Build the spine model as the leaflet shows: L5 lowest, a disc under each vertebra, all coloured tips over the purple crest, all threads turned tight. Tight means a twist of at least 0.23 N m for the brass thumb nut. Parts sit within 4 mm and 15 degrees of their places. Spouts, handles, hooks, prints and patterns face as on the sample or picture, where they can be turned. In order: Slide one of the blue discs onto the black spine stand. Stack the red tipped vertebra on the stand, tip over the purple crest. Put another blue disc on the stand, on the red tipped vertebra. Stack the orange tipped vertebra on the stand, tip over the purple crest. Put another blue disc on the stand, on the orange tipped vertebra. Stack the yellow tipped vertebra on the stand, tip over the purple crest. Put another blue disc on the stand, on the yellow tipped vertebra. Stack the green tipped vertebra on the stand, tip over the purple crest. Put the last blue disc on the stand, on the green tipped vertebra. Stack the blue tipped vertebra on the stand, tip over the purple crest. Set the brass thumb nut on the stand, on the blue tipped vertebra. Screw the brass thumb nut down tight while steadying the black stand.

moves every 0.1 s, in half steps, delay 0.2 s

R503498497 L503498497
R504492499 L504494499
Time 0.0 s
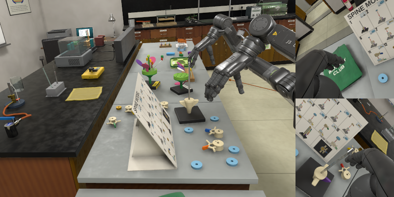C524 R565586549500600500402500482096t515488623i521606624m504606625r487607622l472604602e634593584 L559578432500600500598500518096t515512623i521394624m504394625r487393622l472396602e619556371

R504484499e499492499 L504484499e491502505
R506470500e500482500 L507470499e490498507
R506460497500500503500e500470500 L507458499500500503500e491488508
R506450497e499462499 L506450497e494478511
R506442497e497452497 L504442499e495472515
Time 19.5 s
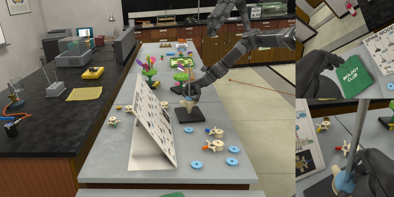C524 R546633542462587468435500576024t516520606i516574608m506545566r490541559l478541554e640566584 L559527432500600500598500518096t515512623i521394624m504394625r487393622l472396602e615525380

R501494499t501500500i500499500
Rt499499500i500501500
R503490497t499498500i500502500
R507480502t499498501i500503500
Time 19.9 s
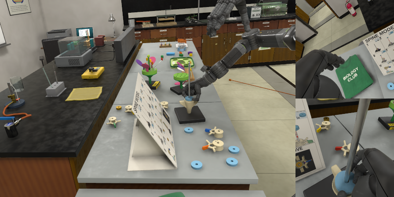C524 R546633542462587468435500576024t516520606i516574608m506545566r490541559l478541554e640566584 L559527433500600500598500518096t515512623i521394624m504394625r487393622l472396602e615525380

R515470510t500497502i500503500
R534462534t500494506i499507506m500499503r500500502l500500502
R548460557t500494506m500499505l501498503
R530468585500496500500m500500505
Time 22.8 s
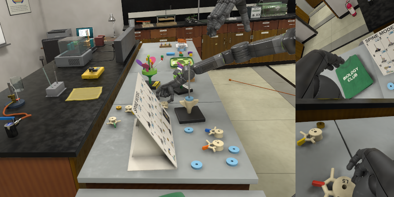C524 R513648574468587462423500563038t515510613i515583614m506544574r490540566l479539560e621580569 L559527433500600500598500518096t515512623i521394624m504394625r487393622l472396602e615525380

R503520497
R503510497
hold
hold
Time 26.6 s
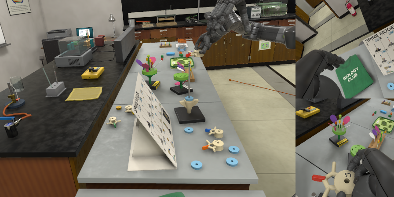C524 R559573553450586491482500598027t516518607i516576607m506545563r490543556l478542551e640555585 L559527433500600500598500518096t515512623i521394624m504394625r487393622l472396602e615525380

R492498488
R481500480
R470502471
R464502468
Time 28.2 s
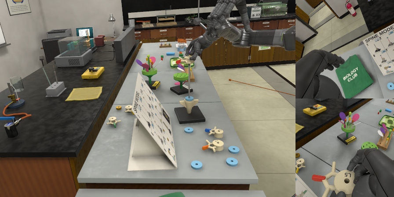C524 R545578542451586491482500598027t516518607i516576607m506545563r490543556l478542551e624562576 L559527433500600500598500518096t515512623i521394624m504394625r487393622l472396602e615525380

R503512500
R501508499
hold
R503500497
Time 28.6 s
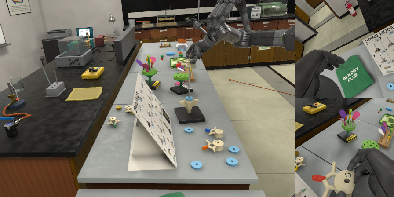C524 R545582542451586491482500598027t516518607i516576607m506545563r490543556l478542551e625563577 L559527433500600500598500518096t515512623i521394624m504394625r487393622l472396602e615525380

hold
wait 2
R504512499
R504532499
R504558499
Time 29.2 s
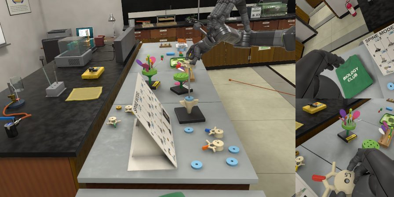C524 R545583542451586491482500598027t516518607i516576607m506545563r490543556l478542551e625563577 L559527433500600500598500518096t515512623i521394624m504394625r487393622l472396602e615525380

R503572500
R503582500
R503586497e510518502
R503588497e504514499
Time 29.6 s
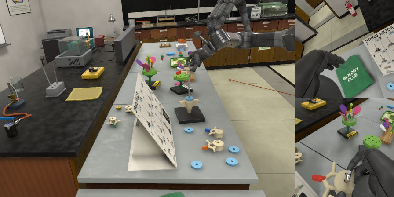C524 R545596543451587491482500598027t516518607i516576607m506545563r490543556l478542551e628567578 L559527433500600500598500518096t515512623i521394624m504394625r487393622l472396602e615525380

R503586497
R504582499
R504576499
R504558499
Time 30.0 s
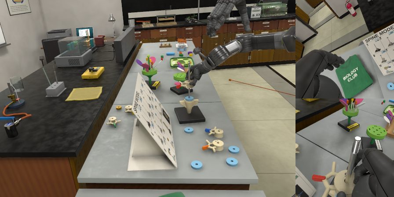C524 R545614542451587491482500598027t516518607i516576607m506545563r490543556l478542551e629571577 L559527432500600500598500518096t515512623i521394624m504394625r487393622l472396602e615525380

R501538499
R503514497
R503502497
hold
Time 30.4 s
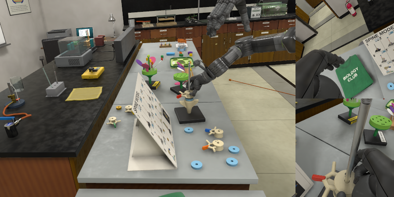C524 R545625542451587491482500598027t516518607i516576607m506545563r490543556l478542551e629574577 L559527433500600500598500518096t515512623i521394624m504394625r487393622l472396602e615525380

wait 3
R503496500
hold
hold
R501496499
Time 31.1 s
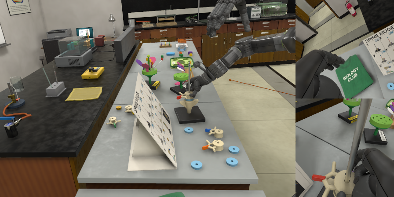C524 R545625543451586491482500598027t516518607i516575607m506545563r490543556l478542551e629574577 L559527433500600500598500518096t515512623i521394624m504394625r487393622l472396602e615525380

hold
hold
Rt500505499i501495499
Rt501500500i500499500
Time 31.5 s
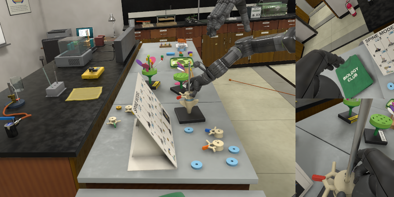C524 R545625543451587491482500598027t516518607i516575607m506545563r490543556l478542551e629574577 L559527433500600500598500518096t515512623i521394624m504394625r487393622l472396602e615525380

R501494499t499499500i500501500
R501492499500498500500t499498501i500502500
R504490499500488500500t499498501i500502500
R504488499500476500500t500497502i500502502
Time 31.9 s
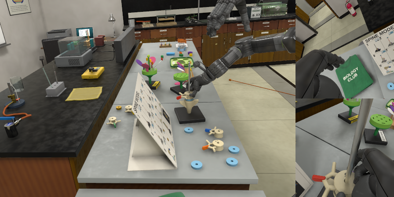C524 R545625543451587490480500598030t516517608i516578608m506545563r490543556l478542551e629574577 L559527433500600500598500518096t515512623i521394624m504394625r487393622l472396602e615525380

R503486500500460500500t499495504i499505506m500499504r500500503l501498502
R503484500500448500500m500498507r500499504l501497503
R503488500500444500500t499497503m500499507r501497504l500499504
R503494500500442500500m500500506r500499505l500499504
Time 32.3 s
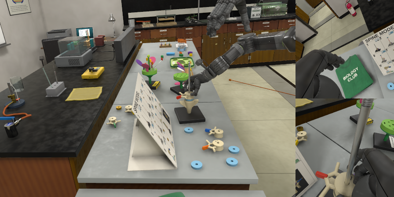C524 R545623542455587479457500590036t515512611i515582613m506543567r490542558l479540553e636568582 L559527433500600500598500518096t515512623i521394624m504394625r487393622l472396602e615525380

R501498499500442500500t500500501m500501504
R501498499500442500500r500500504
R500496500500442500500r500500502l501500502
R503496500500442500500m500500501r500500502
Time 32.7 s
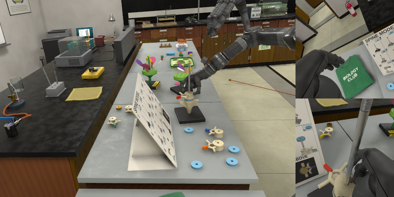C524 R546623542470587461422500562037t515511613i515583614m506544573r490540564l478539557e644561586 L559527433500600500598500518096t515512623i521394624m504394625r487393622l472396602e615525380

R501496499499448501500
R500496500499452501500l500500501
R500496500500454500500l500500501
R501496499501454501500
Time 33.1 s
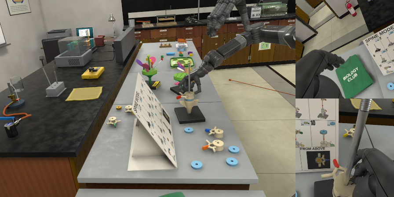C524 R546623542484587453406501534037t515511613i515583614m506544574r490541566l479539559e646558587 L559527433500600500598500518096t515512623i521394624m504394625r487393622l472396602e615525380

R502496496501454501500
R500496497500450500500
R500498497500446500500
R502502496499442501500
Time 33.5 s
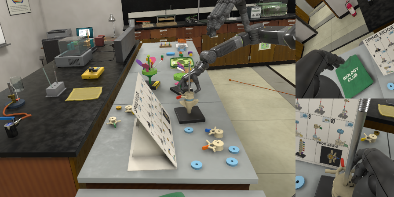C524 R546623542500587451400501502037t515511613i515583614m506544574r490541566l479539559e644560586 L559527433500600500598500518096t515512623i521394624m504394625r487393622l472396602e615525380

R503508494499442501500e454532477
R503510494499452501500
R502506496501464501500
R503504497501480501500
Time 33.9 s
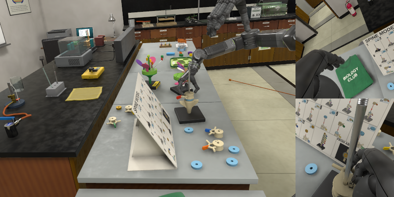C524 R547624542518586453406500465037t515511613i515583614m506544574r490541566l479539559e636566582 L559527433500600500598500518096t515512623i521394624m504394625r487393622l472396602e615525380

hold
hold
hold
hold
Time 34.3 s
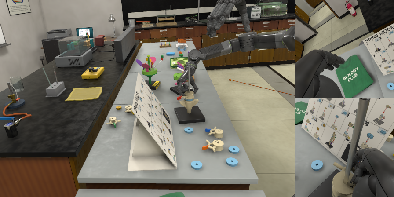C524 R547625542521587455410499457037t515511613i515582613m506544574r490541566l479539559e633568581 L559527432500600500598500518096t515512623i521394624m504394625r487393622l472396602e615525380

Rt501505494i501495494
R503500497501500499500
Rt501504495i501496496
Rt501504498i500496499
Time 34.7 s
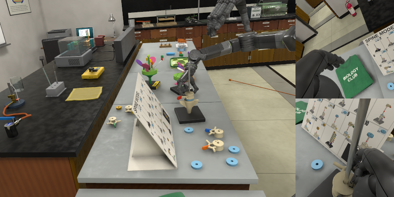C524 R547625542521587455410500457031t516515608i516578608m506544574r490541566l479539559e633568581 L559527433500600500598500518096t515512623i521394624m504394625r487393622l472396602e615525380

Rt500501500i500498499
Rt500504500i501495499m500500498r500500499l500501499
Rt500507499i501492497m500500497r500500497l501500497
R501496499t500509499i501491498m500500497l501501497
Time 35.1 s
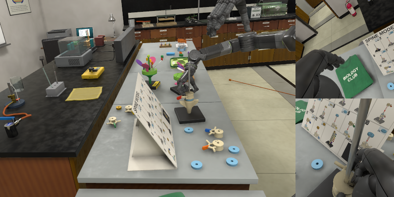C524 R547625542522587455410500457028t516517607i516576608m506544574r490541565l479539559e633568580 L559527433500600500598500518096t515512623i521394624m504394625r487393622l472396602e615525380

Rt501510497i501490497m500500497r500500497
R501496499500502500500m500500497r500500497l501500498
R503496500500514500500m500500497l500500498
R503496500500528500500m500500497r500500497l500500498
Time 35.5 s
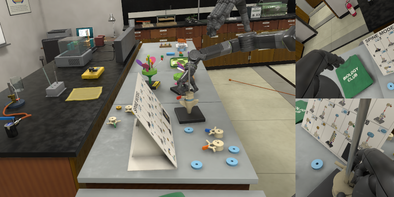C524 R547625542522587455409500458027t517518607i516575607m506544569r490541562l479540556e633568581 L559527433500600500598500518096t515512623i521394624m504394625r487393622l472396602e615525380

R504496499500544500500
R504498499501556501500t499509497m500500497r500501497l500501498
R504498499501556501500
R504496499500552500500m500500497r500501498l500501498
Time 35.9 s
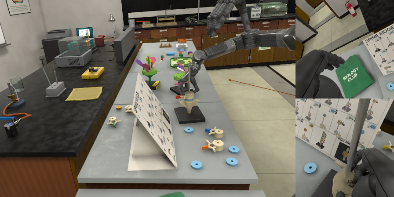C524 R547625542508587451401501484027t517518607i516575607m506544566r490541559l479540553e640563584 L559527433500600500598500518096t515512623i521394624m504394625r487393622l472396602e615525380

R503496497497548500500
R503498497499544501500
R503498497500542500500t499509497m500501499r499501499l500501499
R503498497500544500500
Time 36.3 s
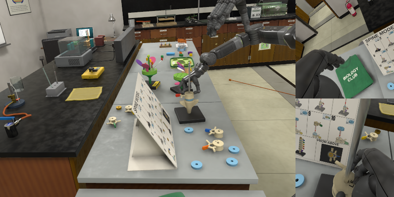C524 R546625542491587451402500518027t517518607i516576607m507544563r490542557l478541551e645559587 L559527433500600500598500518096t515512623i521394624m504394625r487393622l472396602e615525380

R503498497500550500500
R503498497500552500500
R501496499500558500500
R501496499500562500500
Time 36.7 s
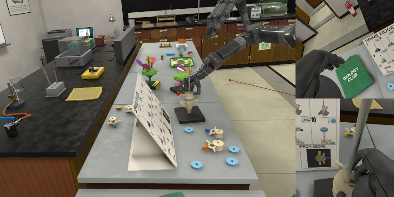C524 R546625542476587457413500549027t517518607i516576607m506545563r490542556l478542551e645559587 L559527433500600500598500518096t515512623i521394624m504394625r487393622l472396602e615525380

R501496499499564501500
R503496497501564501500
R503496497500562500500e451536474
R502496496500560500500
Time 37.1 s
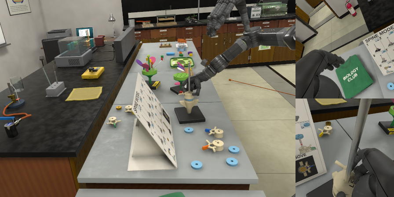C524 R546625542459587471442500582027t517518607i516576607m506545563r490542556l478542551e640565584 L559527433500600500598500518096t515512623i521394624m504394625r487393622l472396602e615525380

R502496496500552500500
R503498497500540500500
R501498499500524500500
hold
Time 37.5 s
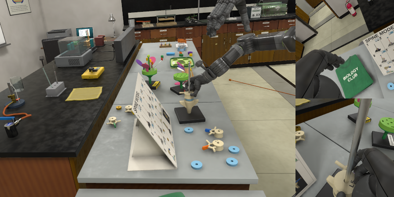C524 R546625543451586487475500597027t517518607i516576607m506545563r490542556l478542551e631572578 L559527432500600500598500518096t515512623i521394624m504394625r487393622l472396602e615525380

hold
hold
R501496499t499505499i501494499
R501494499t500501500i500499500
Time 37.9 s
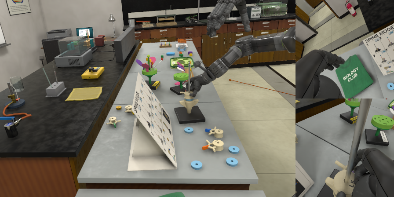C524 R545625543451586489479500598027t517518607i516576607m506545563r490542556l478542551e629573577 L559527433500600500598500518096t515512623i521394624m504394625r487393622l472396602e615525380

Rt500499500i500501500
R504490499t500499500i500502499
R508484500t500498501i500502500
R517474501t499497502i499503502
